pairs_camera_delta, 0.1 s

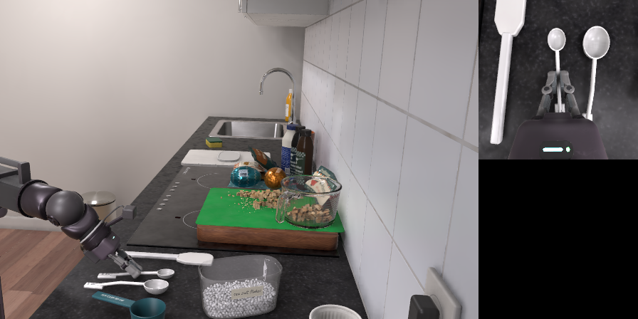R -221 236 967, 69 70 20, 3 25 -97, 5. Camera 1401, 3 -97 -25

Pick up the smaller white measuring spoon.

position x=+0 y=-1 z=+0 grip=-5
